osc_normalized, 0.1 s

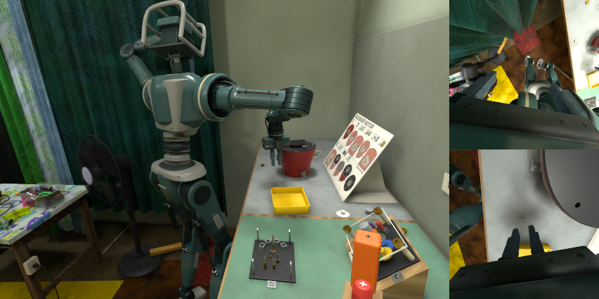R 276 -317 107, 0 0 -100, 83 -56 0, 20. L 247 252 523, 0 0 -100, 0 -100 0, 110. Base. Camera -626 -987 541, 63 71 -30, 73 -68 -8

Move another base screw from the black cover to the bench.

[0.071, -0.019, 0.112, 0.001, -0.002, -0.075, 0.64, 0.000, 0.000, 0.000, 0.000, 0.000, 0.000, -1.00, 0.000, 0.000, 0.000]
